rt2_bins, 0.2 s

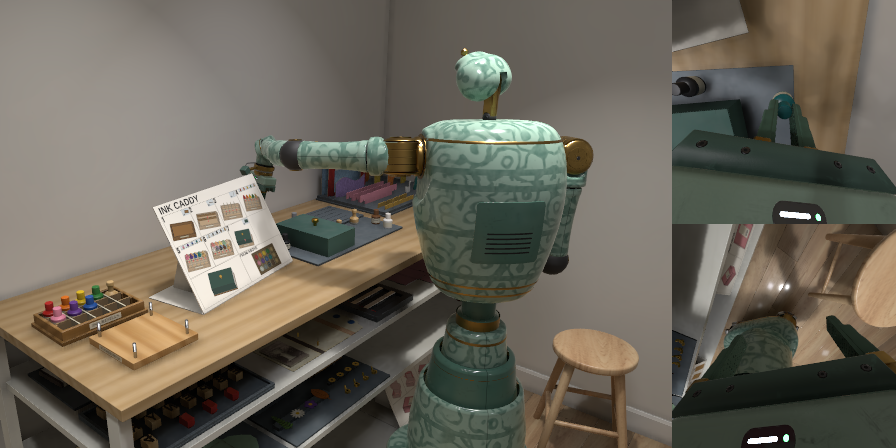R 351 -215 691, 0 0 -100, 0 -100 0, 110. L 462 640 945, -9 18 -98, 87 49 1, 17. Base. Camera -1535 599 1573, 94 -11 -32, -11 -99 2

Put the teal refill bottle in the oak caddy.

0 128 128 128 128 128 128 0 119 135 159 130 129 121 255 128 128 128
